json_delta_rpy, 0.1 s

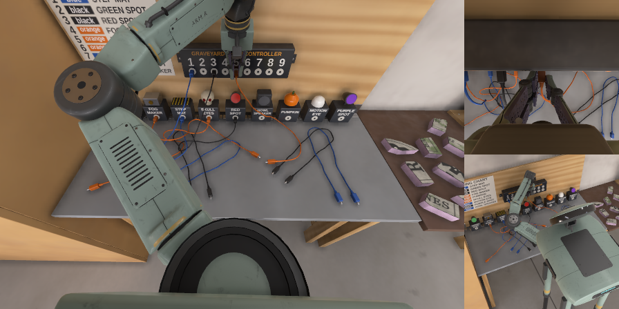R 807 0 233, 28 0 -96, 1 -100 0, 13. Base. Head 1 53. Camera 231 2 538, 60 1 -80, 2 -100 0

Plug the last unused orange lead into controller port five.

{"arm": {"grip": 0.00}, "base": {"forward": -0.3, "left": 0.0, "turn_left": 0.0}}
